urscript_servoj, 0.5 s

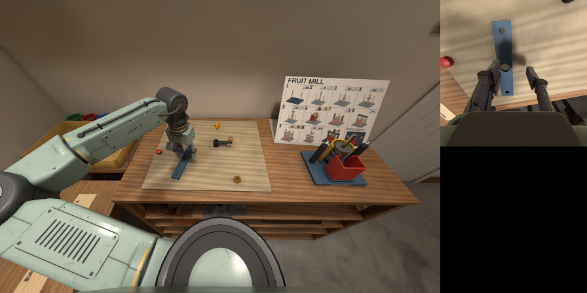R joints -81 100 84 120 -102 -90 -24, 614 139 858, 0 -1 -100, -27 -96 1, 50. Torso joints 610. Base. Head 0 49. Camera 234 0 1338, 66 0 -75, 0 -100 0
servoj([-1.4163, 1.7469, 1.4627, 2.0999, -1.7836, -1.5699, -0.4172])
rq_move(149)
set_torso([0.610])
set_base([0.000, 0.000, 0.0000])
set_head([0.0017, 0.8476])

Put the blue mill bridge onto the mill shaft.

servoj([-1.4438, 1.7316, 1.4827, 2.0802, -1.7528, -1.5704, -0.3918])
